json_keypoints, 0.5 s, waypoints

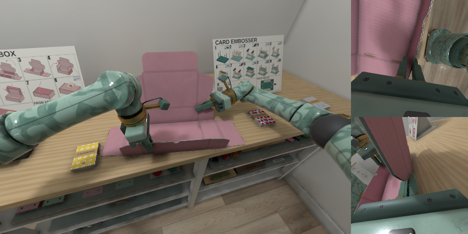R 623 -236 62, 7 96 -27, 95 -15 -29, 2. L 493 -12 53, -5 -17 -98, -99 14 3, 14. Base. Head -16 42. Camera 227 -23 407, 71 -20 -67, -28 -96 0
{"right": {"points": [614.8, -351.5, 94.3, 612.6, -234.5, 65.5, 633.8, -237.8, 59.1]}, "left": {"points": [499.7, 8.8, 171.2, 476.7, -9.7, 53.7, 509.9, -14.6, 52.8]}, "base": [0.0, 0.0, 0.000], "head": [-0.279, 0.734]}

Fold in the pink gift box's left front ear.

{"right": {"points": [614.5, -351.5, 94.2, 612.7, -234.7, 64.6, 631.7, -237.6, 59.1]}, "left": {"points": [525.8, 29.9, 170.8, 514.6, 40.3, 50.7, 538.2, 16.5, 51.1]}, "head": [-0.277, 0.734]}
